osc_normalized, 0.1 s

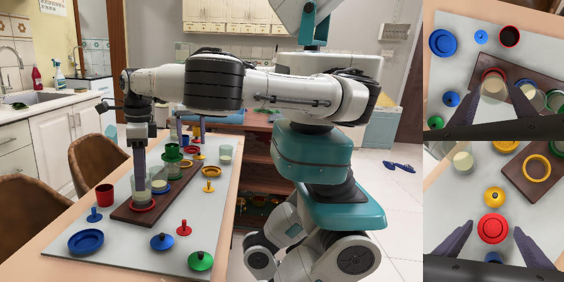R 436 -306 52, -11 24 -97, 90 43 0, 90. L 512 165 104, 0 0 -100, 26 -97 0, 58. Base. Camera 300 789 439, 4 -95 -32, -100 -6 4

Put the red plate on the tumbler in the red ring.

[0.000, -0.001, -0.040, 0.000, 0.000, 0.000, -0.41, 0.001, 0.000, -0.023, 0.000, 0.000, 0.000, 0.17, 0.000, 0.000, 0.000]
